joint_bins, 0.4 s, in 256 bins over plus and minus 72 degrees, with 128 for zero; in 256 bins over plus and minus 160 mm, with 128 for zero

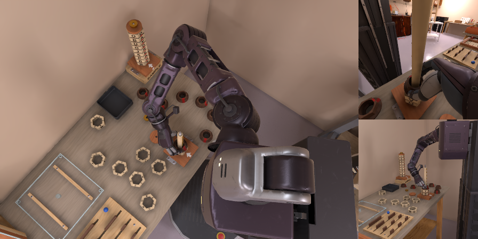R joints 62 62 -116 106 -58 49 116, 209 -176 92, -58 -1 -81, 0 100 -1, 42, tips 12 13 104, 20 67 105, 5 67 105, -8 35 47, -18 35 43. Torso joints 757. Base. Camera 177 49 1083, 5 -31 -95, -99 -14 0

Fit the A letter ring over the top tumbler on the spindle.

129 128 128 128 128 129 128 157 128 126 128 128 128 128 128 128 128 128 127 133 128 126 131 128 128 128 128
